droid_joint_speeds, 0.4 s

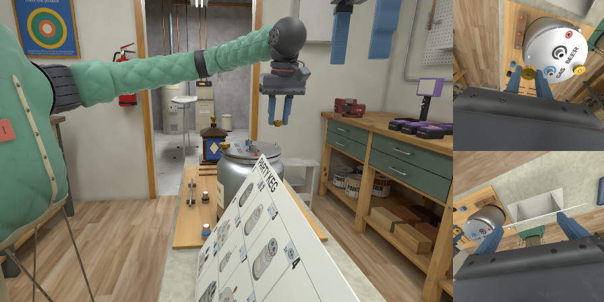R joints 118 36 -98 96 -67 97 -120, 766 -121 1223, 0 0 -100, 0 -100 0, 110. L joints 104 46 -92 109 99 -102 160, 725 203 1079, -3 14 -99, -99 -12 1, 28. Torso joints 603. Base. Camera 598 -499 1189, -2 96 -27, 100 2 1

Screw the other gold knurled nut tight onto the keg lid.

[0.00, 0.00, 0.00, 0.00, 0.00, 0.00, 0.00, 0.00, -0.09, 0.01, -0.03, 0.03, -0.09, 0.07, 0.01, 0.83, 0.000, 0.000, 0.000, 0.000]
